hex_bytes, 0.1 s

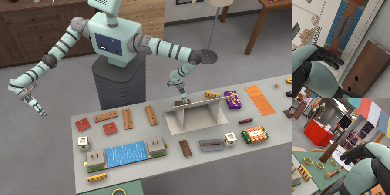R -574 1109 795, 44 86 -27, 53 -49 -69, 76, tips 13 -5 104, 18 84 106, 3 84 105. L 286 1406 1120, 33 94 9, -24 0 97, 61, tips 13 -2 104, 18 -76 106, 4 -77 105. Base. Camera 1445, 0 78 63, 100 0 0

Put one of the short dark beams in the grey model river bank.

8008008008008008000FD80080080080080080080080080082A7F784A8008008003BE800800800800800800800800800800800800
